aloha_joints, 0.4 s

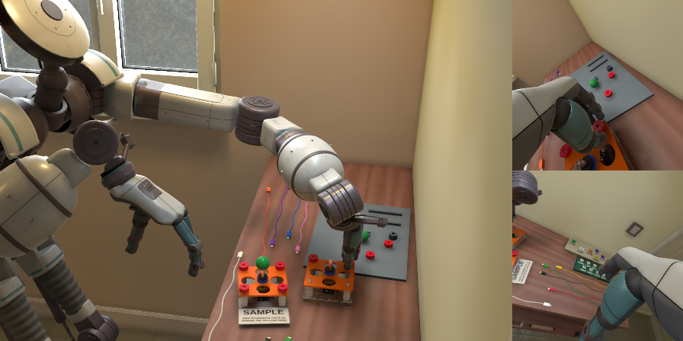R joints 83 65 -30 126 -113 98 -135, 618 -331 319, 0 0 -100, 100 0 0, 119, tips 21 -14 152, 30 130 154, 6 130 155. L joints 107 20 -88 66 61 -116 141, 856 165 73, 0 0 -100, 16 -99 0, 23, tips 21 -37 153, 33 -79 155, 9 -81 154. Torso joints 466. Base. Camera 1216 -1279 1059, -35 82 -45, 92 40 1
[1.865, 0.344, -1.540, 1.145, 1.072, -2.029, 2.457, 0.19, 0.021, -0.037, 0.153, 0.033, -0.079, 0.155, 0.009, -0.081, 0.154, 1.443, 1.142, -0.521, 2.197, -1.965, 1.710, -2.356, 1.00, 0.021, -0.014, 0.152, 0.030, 0.130, 0.154, 0.006, 0.130, 0.155, 0.466, 0.000, 0.000, 0.000]

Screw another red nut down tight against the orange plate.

[1.932, 0.364, -1.666, 1.209, 1.127, -1.943, 2.401, 0.12, 0.022, -0.041, 0.153, 0.033, -0.075, 0.155, 0.009, -0.075, 0.155, 1.443, 1.142, -0.521, 2.197, -1.965, 1.710, -2.355, 1.00, 0.021, -0.014, 0.152, 0.030, 0.130, 0.154, 0.006, 0.130, 0.155, 0.466, 0.000, 0.000, 0.000]
